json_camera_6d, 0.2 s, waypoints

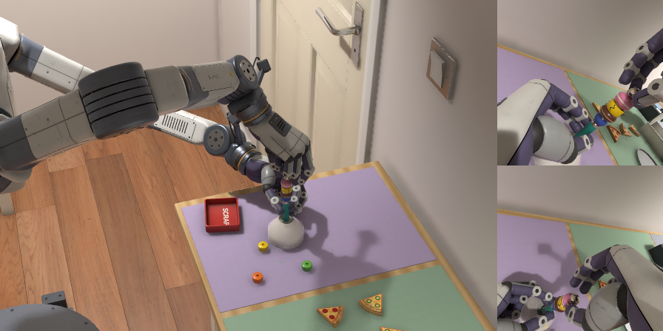R 75 16 1564, 1 77 64, 92 25 -32, 21, tips 15 29 124, 24 65 125, 6 65 125, -10 40 66, -22 40 59. L 74 83 1627, 10 78 -62, -99 8 -7, 6, tips 15 -35 125, 24 -56 126, 6 -57 125, -10 -43 56, -22 -42 51. Camera 1973, -1 -77 -63
{"right": {"position": [0.075, 0.016, 1.564], "rotation": [0.401, -0.586, 0.704, 0.916, 0.245, -0.317], "gripper": 0.021, "thumb": [0.015, 0.029, 0.124], "index": [0.024, 0.065, 0.125], "middle": [0.006, 0.065, 0.125], "ring": [-0.010, 0.040, 0.066], "little": [-0.022, 0.040, 0.059]}, "left": {"position": [0.074, 0.083, 1.627], "rotation": [0.007, -0.624, -0.781, -0.995, 0.076, -0.069], "gripper": 0.006, "thumb": [0.015, -0.035, 0.125], "index": [0.024, -0.056, 0.126], "middle": [0.006, -0.057, 0.125], "ring": [-0.010, -0.043, 0.056], "little": [-0.022, -0.042, 0.051]}}

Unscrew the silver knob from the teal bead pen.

{"right": {"position": [0.075, 0.016, 1.564], "rotation": [0.800, -0.386, 0.460, 0.600, 0.507, -0.619], "gripper": 0.022, "thumb": [0.015, 0.028, 0.124], "index": [0.024, 0.065, 0.125], "middle": [0.006, 0.065, 0.125], "ring": [-0.010, 0.040, 0.066], "little": [-0.021, 0.039, 0.059]}, "left": {"position": [0.074, 0.083, 1.627], "rotation": [0.007, -0.625, -0.781, -0.995, 0.076, -0.070], "gripper": 0.000, "thumb": [0.016, -0.053, 0.119], "index": [0.022, -0.045, 0.121], "middle": [0.005, -0.049, 0.122], "ring": [-0.011, -0.043, 0.056], "little": [-0.022, -0.042, 0.051]}}
